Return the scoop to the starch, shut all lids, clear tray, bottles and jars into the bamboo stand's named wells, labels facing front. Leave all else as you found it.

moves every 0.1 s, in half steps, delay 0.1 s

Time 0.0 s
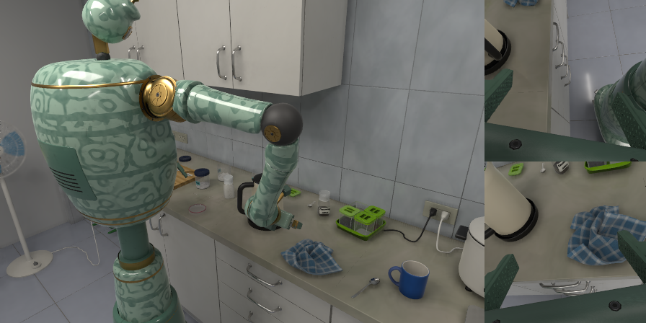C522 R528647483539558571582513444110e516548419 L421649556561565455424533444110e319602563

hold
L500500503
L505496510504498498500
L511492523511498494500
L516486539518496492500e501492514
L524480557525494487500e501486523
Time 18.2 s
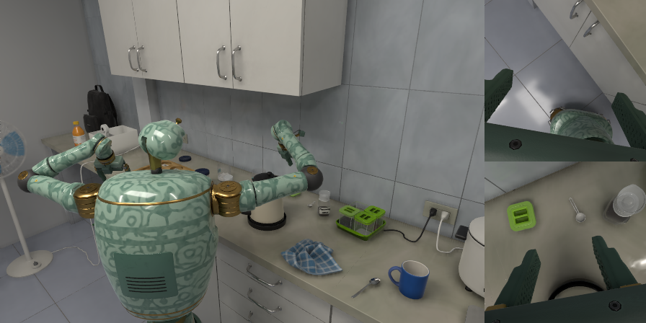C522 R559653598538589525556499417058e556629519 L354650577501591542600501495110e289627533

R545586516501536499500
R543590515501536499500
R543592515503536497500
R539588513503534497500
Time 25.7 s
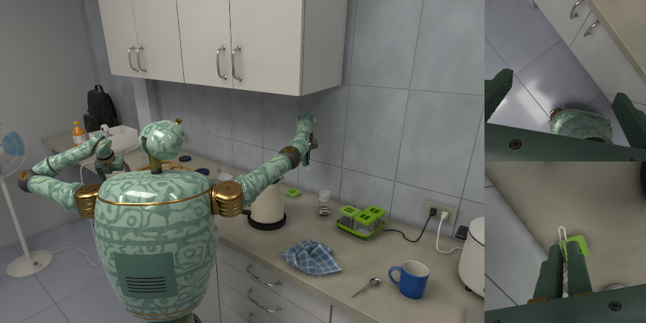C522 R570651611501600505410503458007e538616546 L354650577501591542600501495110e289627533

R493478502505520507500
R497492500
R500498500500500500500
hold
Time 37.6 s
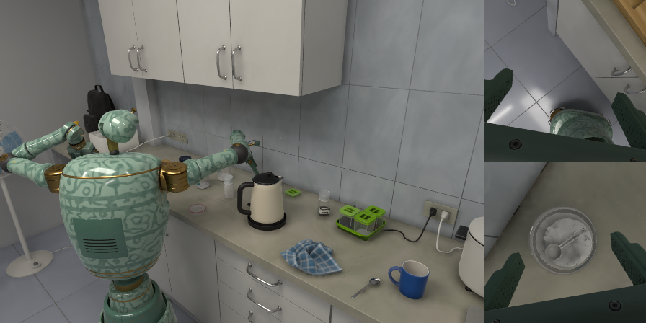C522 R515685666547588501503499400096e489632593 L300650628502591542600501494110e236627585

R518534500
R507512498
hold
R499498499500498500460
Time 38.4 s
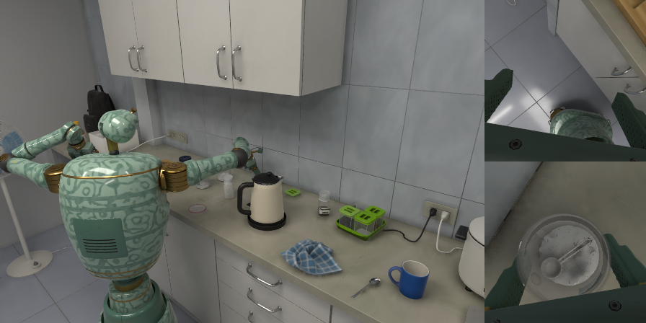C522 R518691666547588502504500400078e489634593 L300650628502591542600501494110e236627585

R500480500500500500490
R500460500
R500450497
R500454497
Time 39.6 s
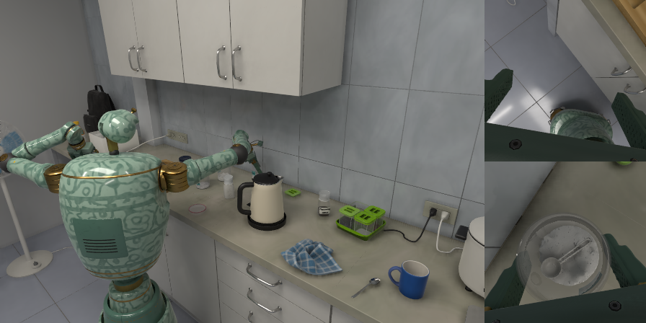C522 R518681666547588502504500400078e489629593 L300650628502591542600501494110e236627585

hold
hold
hold
hold
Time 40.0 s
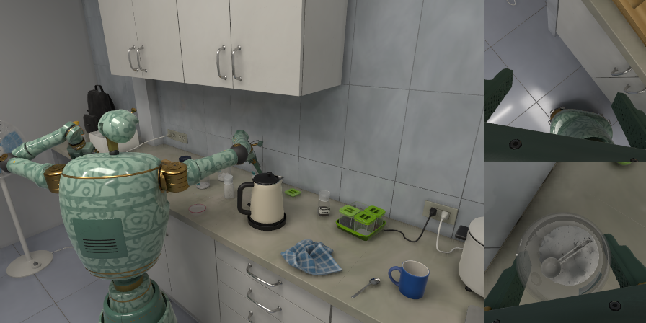C522 R518681666547588502504500400078e489629593 L300650628502591542600501494110e236627585

hold
hold
hold
hold
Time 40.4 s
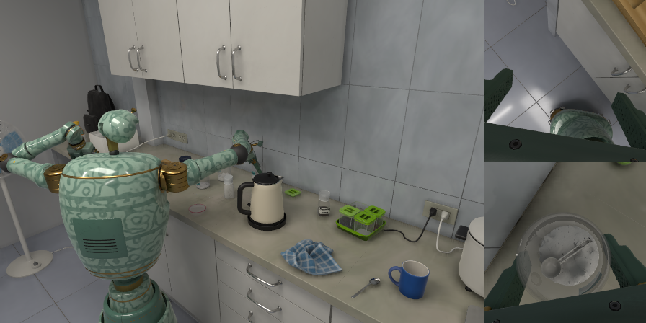C522 R518681666547588502504500400078e489629593 L300650628502591542600501494110e236627585

hold
hold
hold
hold
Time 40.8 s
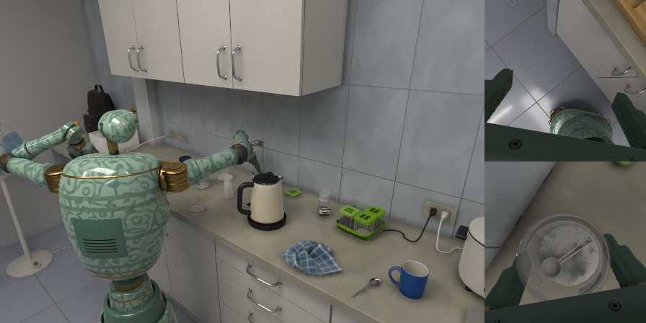C522 R518681666547588502504500400078e489629593 L300650628502591542600501494110e236627585

hold
hold
hold
hold
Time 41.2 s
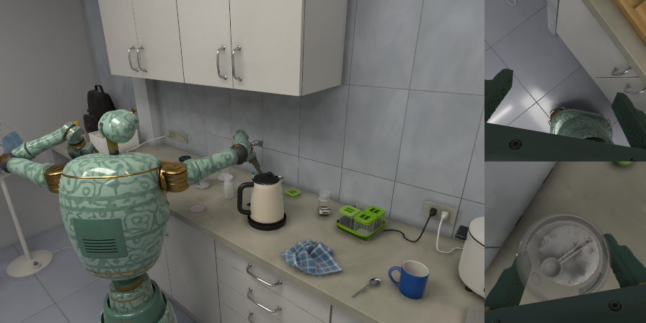C522 R518681666547588502504500400078e489629593 L300650628502591542600501494110e236627585

hold
hold
hold
hold
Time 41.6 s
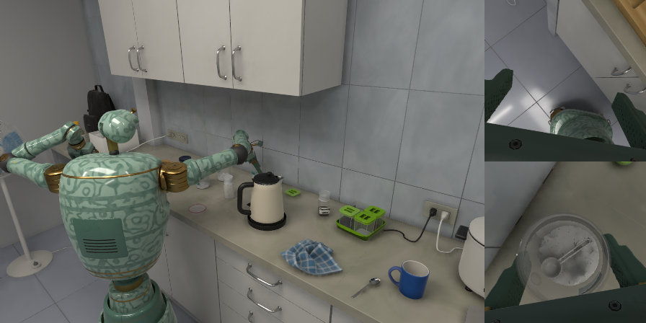C522 R518681666547588502504500400077e489629593 L300650628502591542600501494110e236627585

hold
hold
hold
hold
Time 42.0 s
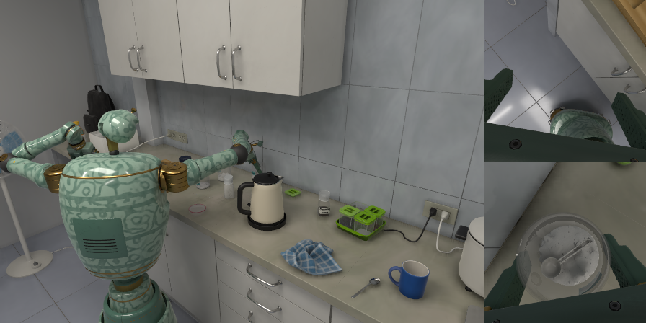C522 R518681666547588502504500400077e489629593 L300650628502591542600501494110e236627585

hold
hold
hold
hold
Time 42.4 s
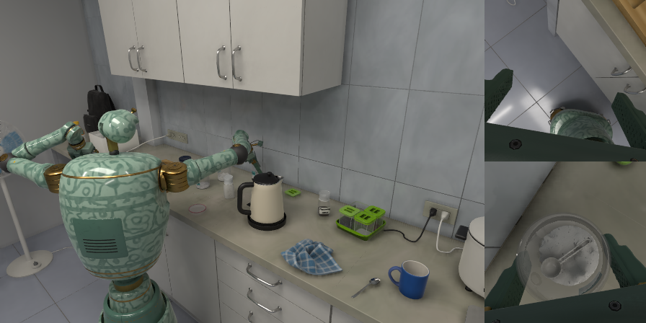C522 R518681666547588502504500400077e489629593 L300650628502591542600501494110e236627585

hold
hold
hold
hold
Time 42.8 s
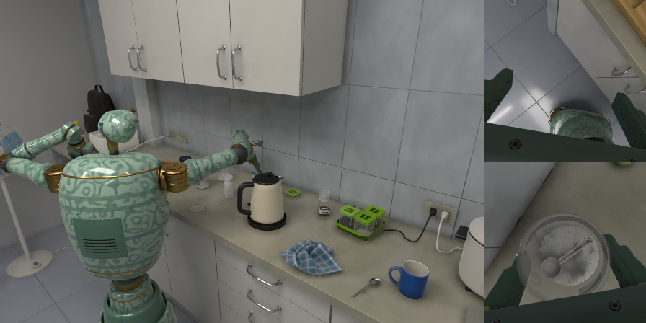C522 R518681666547588502504500400077e489629593 L300650628502591542600501494110e236627585

hold
hold
hold
hold
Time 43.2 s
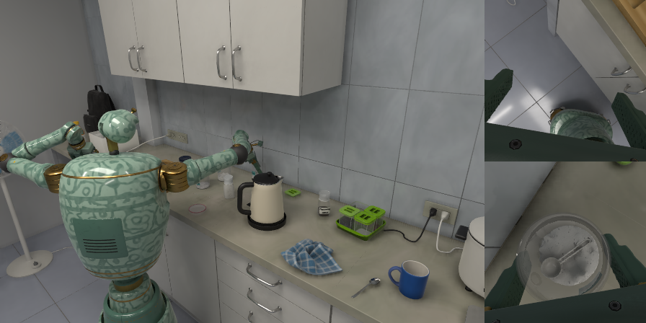C522 R518681666547588502504500400077e489629593 L300650628502591542600501494110e236627585

hold
hold
hold
hold
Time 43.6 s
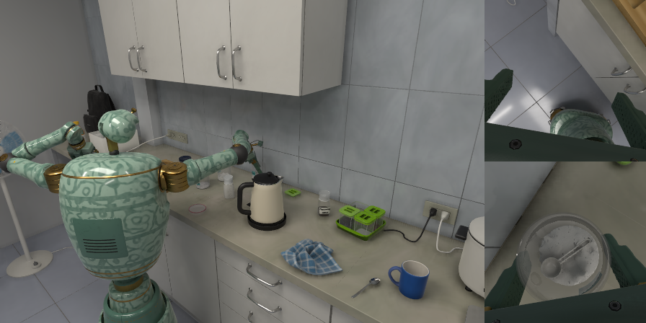C522 R518681666547588502504500400077e489629593 L300650628502591542600501494110e236627585

hold
hold
hold
hold
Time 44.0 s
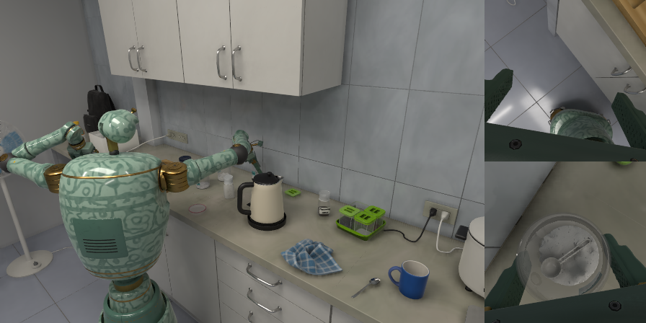C522 R518681666547588502504500400077e489629593 L300650628502591542600501494110e236627585

hold
R496494499500498500500 L504500501501502499500
R474476496500484500500 L529500507505514494500
R451456491500470500500 L553502513508528488500
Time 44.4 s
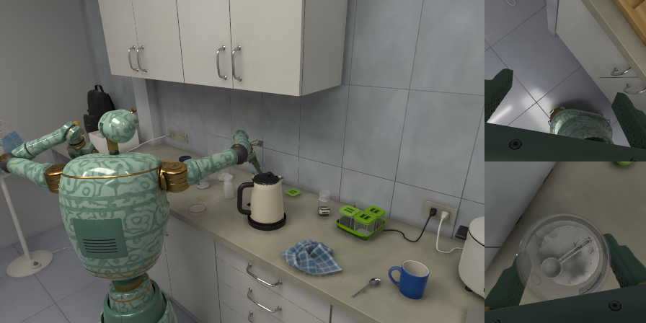C522 R517680666547588502505500400078e490628591 L301650628503590543600500493110e236628586

R437444489500462500500 L566502516509534487500
R436444491500462500500 L568504517511534485500
R434448490499462501500 L569504519511534485500
R430452488499462501500 L569502519511534485500
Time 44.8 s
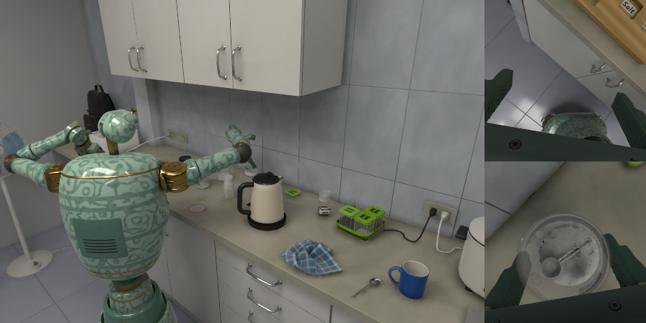C522 R504669664545588515532500405078e494624584 L315651632523586545595492469110e239632591

R426458487499462501500 L569502516512534487500
R423464487499462501500 L569502516513534485500
R423472487500462500500 L569502516512536484500
R424480489500462500500 L566502516511536485500
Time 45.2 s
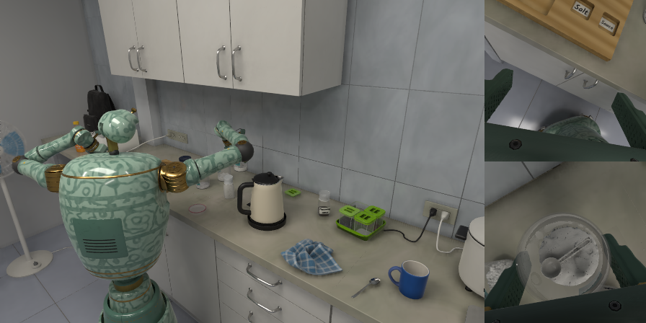C522 R488661661539588527557500418078e496621581 L330652636542579544583486445110e243637597

R424486489499462501500 L566502516511534485500
R423488487500462503500 L567502515511534485500
R420492485500462503500 L567502515511534485500
R416496484499462501500 L567502515512534484497
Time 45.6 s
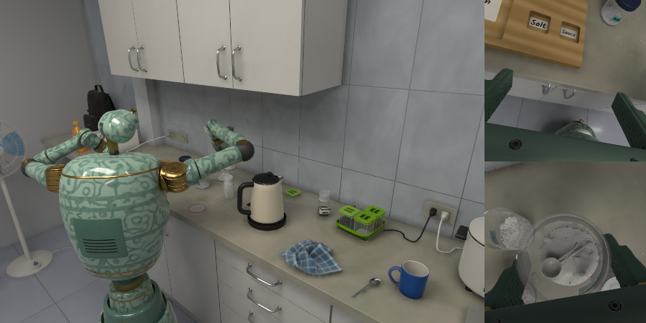C522 R472659659530588537577500437078e496621580 L344653639560571536564483425110e248643604

R413498484500460500500 L566502513512534484500
R414500485500460500500 L564502512512534487500
R418500483499462501500 L566502513512534487500
R420500485499462501500e491492516 L566502513511534485500
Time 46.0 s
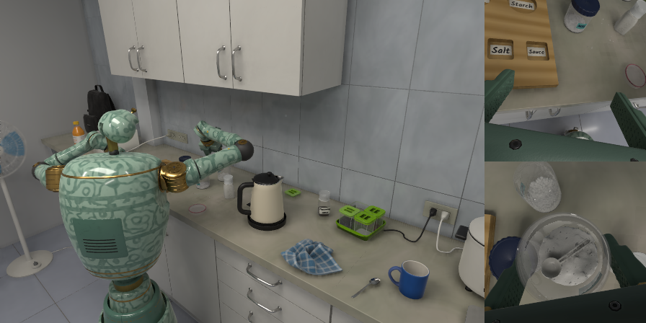C522 R456658656520588543591500458078e495621581 L357653642573563525544484412107e254649608

R423498485500462503500e491490513 L564502512511534485500
R423498485501462501500 L563500511511534485500
R414498482500462500500 L563502511511534485500
R403498480499460501500 L563502511511534485500
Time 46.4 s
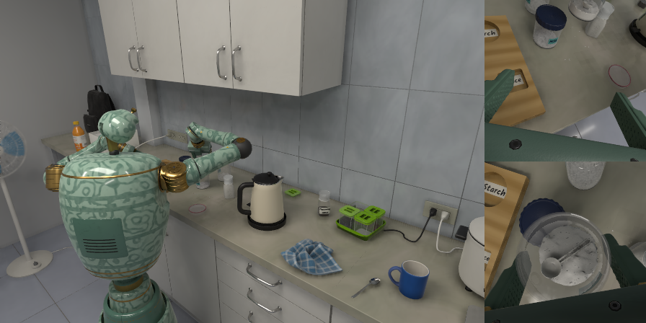C522 R438659653506588547599500488078e492619586 L372654645585552507515488402107e267656616

R403500480499460501500 L561502509511534485500
R408498480500462500500 L561502509511532485500
R411498480501462501500 L561502509511532485500
R420498482500464503500 L556502510512530487500
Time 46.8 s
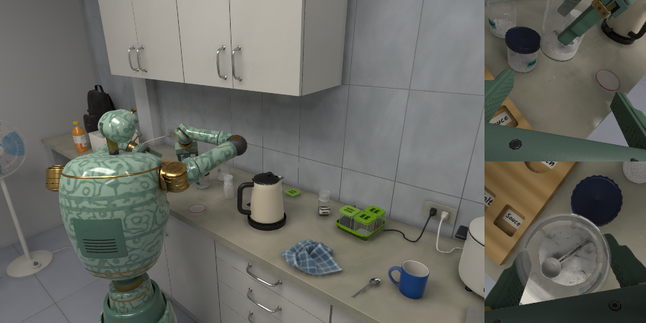C522 R417658649493588547599499516078e486618594 L386655647590543488489495401107e281659621

R450500487499478501500 L536500505508520491500
R483498495500492500500
hold
L499498499
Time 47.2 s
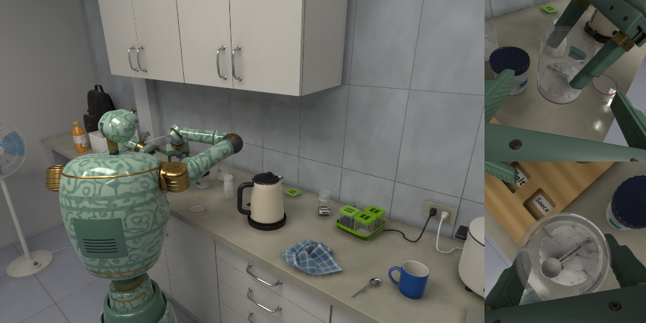C522 R409659647486588545595500530078e484618597 L392655648590539479477500403107e287660623

hold
hold
hold
hold
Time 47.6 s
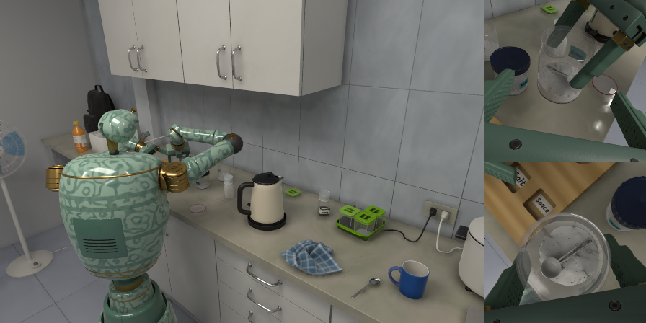C522 R409659647486588545596500530078e484618597 L392655649590539479478500403107e287660623

hold
hold
hold
hold
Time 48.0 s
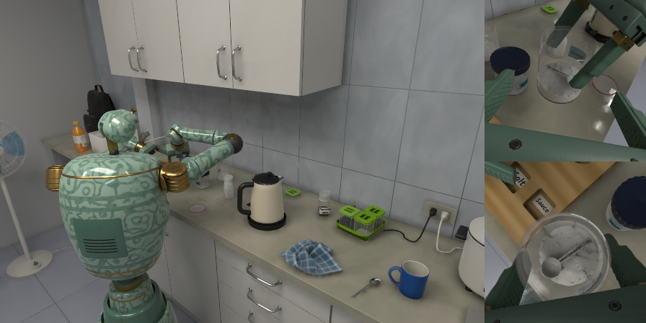C522 R409659647486588545596500529078e484618597 L392655648590539479478500403107e287660623

hold
hold
hold
hold
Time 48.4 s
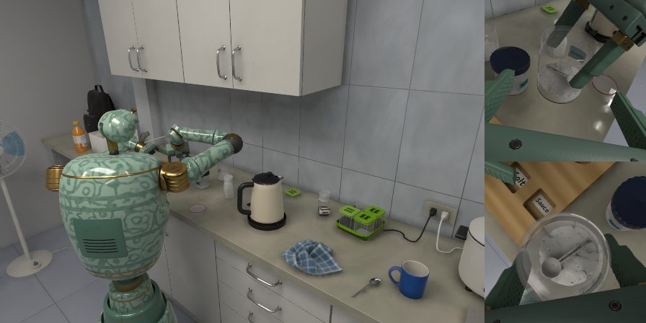C522 R409659647486588545596500529077e484618597 L392655648590539479478500403107e287660623

hold
hold
hold
hold
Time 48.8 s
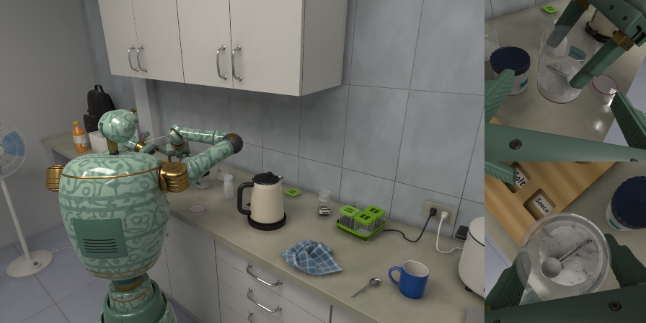C522 R409659647486588545596500529077e484618597 L392655648590539479478500403107e287660623

hold
L527526494
L553552489501500501494
L560552487
